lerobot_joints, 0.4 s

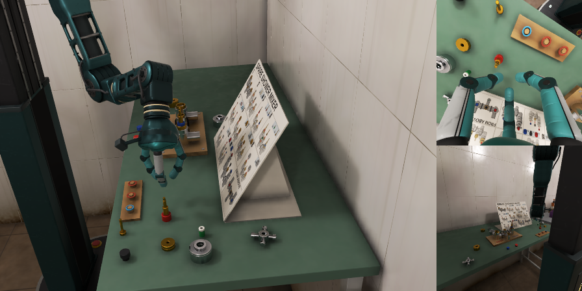R joints 45 18 97 -26 -85 -141, 357 -349 957, 0 1 -100, -1 100 1, 26, tips 0 -21 152, 19 11 153, -18 11 152. Torso joints 786. Base. Camera 519 -1222 1544, -3 86 -50, 100 0 -5
{"j1.pos": 45.3, "j2.pos": 18.4, "j3.pos": 97.0, "j4.pos": -26.5, "j5.pos": -85.2, "j6.pos": -140.8, "grip.pos": 18, "thumb_x.pos": 0.0, "thumb_y.pos": -21.4, "thumb_z.pos": 152.2, "index_x.pos": 18.6, "index_y.pos": 10.8, "index_z.pos": 152.5, "middle_x.pos": -18.4, "middle_y.pos": 10.6, "middle_z.pos": 152.3, "t1.pos": 785.6, "forward.pos": 0.0, "left.pos": 0.0, "turn_left.pos": 0.0}

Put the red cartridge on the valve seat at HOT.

{"j1.pos": 48.2, "j2.pos": 21.9, "j3.pos": 88.8, "j4.pos": -27.0, "j5.pos": -80.3, "j6.pos": -138.7, "grip.pos": 18, "thumb_x.pos": 0.0, "thumb_y.pos": -20.8, "thumb_z.pos": 152.1, "index_x.pos": 18.7, "index_y.pos": 10.8, "index_z.pos": 152.5, "middle_x.pos": -18.4, "middle_y.pos": 10.7, "middle_z.pos": 152.3, "t1.pos": 785.6, "forward.pos": -0.1, "left.pos": 0.0, "turn_left.pos": 0.0}
